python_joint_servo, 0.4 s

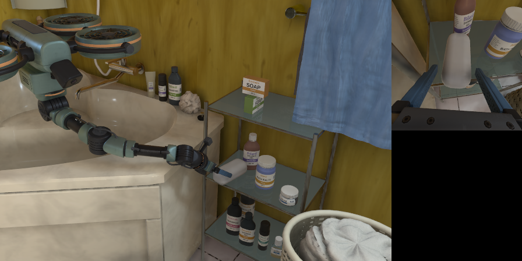R joints -3 83 -91 46 130 -51 118, 567 441 62, -3 78 -62, 100 4 -1, 80. Torso joints 153. Camera 1425 -414 884, -67 57 -47, 64 77 1
arm.servo_j([-0.053, 1.449, -1.597, 0.795, 2.271, -0.890, 2.068])
arm.gripper.move(0.080)
torso.move(0.153)

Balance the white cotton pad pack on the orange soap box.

arm.servo_j([-0.170, 1.386, -1.550, 0.624, 2.279, -0.894, 1.975])
